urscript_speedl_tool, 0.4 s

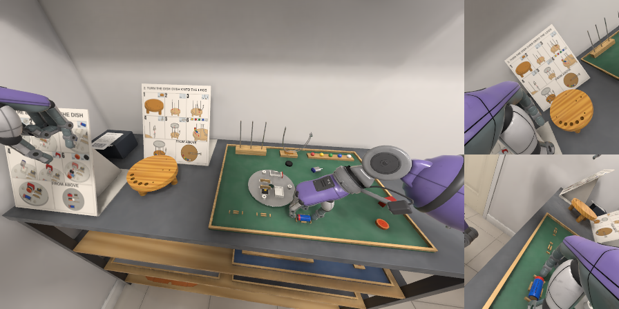R 200 403 228, 0 100 0, -99 0 10, 25, tips 15 19 124, 15 75 125, 6 43 74, -10 40 66. L -332 177 235, 0 100 1, -15 0 -99, 16, tips 15 -25 124, 15 -69 126, 7 -44 74, -10 -40 66. Base. Head 0 39. Camera 427, 0 63 78, 100 0 0

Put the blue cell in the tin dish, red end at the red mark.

speedl(in_tool([0.000, 0.000, 0.000, 0.00, 0.00, 0.00]), a=5) # right
rq_move(217) # right
set_thumb([0.000, 0.012, 0.000]) # right
set_index([0.000, -0.018, 0.000]) # right
set_middle([0.000, 0.000, 0.000]) # right
set_ring([0.000, 0.000, 0.000]) # right
speedl(in_tool([0.000, 0.000, 0.000, 0.00, 0.00, 0.00]), a=5) # left
rq_move(211) # left
set_thumb([0.000, 0.000, 0.000]) # left
set_index([0.000, 0.000, 0.000]) # left
set_middle([0.000, 0.000, 0.000]) # left
set_ring([0.000, 0.000, 0.000]) # left
set_base([0.000, 0.000, 0.000])
set_head([0.00, 0.00])
